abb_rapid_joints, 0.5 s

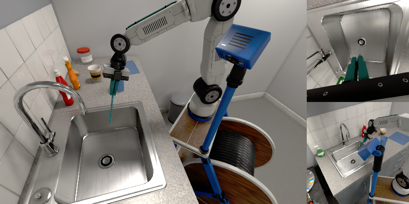R joints -41 2 112 18 50 -110, 600 358 1101, 6 37 -93, -62 -72 -33, 5. Camera 151 752 1524, 38 -66 -64, -86 -51 2
MoveAbsJ [-41.0,2.0,112.5,18.5,49.6,-110.4], vmax, fine, tool0;
g_MoveTo 4.6;

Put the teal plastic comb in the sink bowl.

MoveAbsJ [-48.2,11.9,113.5,28.8,47.4,-113.1], vmax, fine, tool0;
g_MoveTo 5.5;
